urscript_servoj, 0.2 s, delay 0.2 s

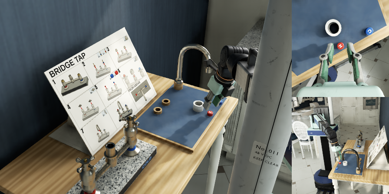R joints -36 85 81 82 8 -69 153, 589 423 62, 15 27 -95, 87 -49 0, 33. Torso joints 692. Camera -357 144 724, 72 42 -55, 51 -86 0
servoj([-0.6222, 1.4841, 0.081, 0.082, 0.1391, -1.2015, 2.6743])
rq_move(167)
set_torso([0.692])

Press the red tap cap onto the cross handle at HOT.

servoj([-0.6212, 1.4532, 0.082, 0.082, 0.1400, -1.1710, 2.6687])
